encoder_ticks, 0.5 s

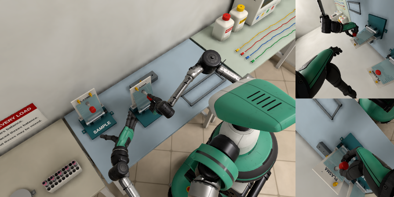R joints 115 1 -95 96 68 -104 -86, 503 60 193, 95 -19 -25, -29 -21 -93, 22, tips 14 29 124, 23 65 125, 6 67 125, -10 41 62, -21 39 55. L joints 100 109 -72 121 154 -44 -135, 469 327 327, 95 -18 -25, 19 98 1, 96, tips 15 27 114, 21 -121 115, 4 -122 115, -13 -122 112, -28 -117 92. Torso joints 199. Base. Camera 79 531 1201, 36 -38 -85, -76 -65 -3
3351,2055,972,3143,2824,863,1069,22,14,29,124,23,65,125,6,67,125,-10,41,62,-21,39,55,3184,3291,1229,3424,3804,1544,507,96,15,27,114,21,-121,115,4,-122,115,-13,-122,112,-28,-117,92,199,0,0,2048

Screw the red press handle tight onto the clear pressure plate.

3204,2287,1073,3403,2536,1115,1569,6,18,50,117,22,55,122,6,56,121,-10,41,58,-21,40,53,3184,3291,1229,3424,3804,1545,507,96,15,28,113,21,-121,115,4,-122,115,-13,-123,112,-29,-118,92,199,0,0,2048
